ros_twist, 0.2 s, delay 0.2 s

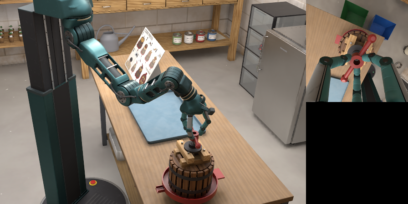R 674 -74 308, 14 -8 -99, -77 -64 -6, 29, tips 0 -24 151, 20 11 150, -19 11 151. Base. Camera 1107 -1163 1143, -42 75 -52, 86 50 2

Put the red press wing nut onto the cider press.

twist: {linear: {x: -0.003, y: 0.001, z: -0.022}, angular: {x: 0.00, y: 0.00, z: 0.00}}
gripper: {position: 0.015}
thumb: {thumb_x: 0.000, thumb_y: 0.000, thumb_z: 0.000}
index: {index_x: 0.000, index_y: 0.000, index_z: 0.000}
middle: {middle_x: 0.000, middle_y: 0.000, middle_z: 0.000}
cmd_vel: {linear: {x: 0.000, y: 0.000}, angular: {z: 0.00}}
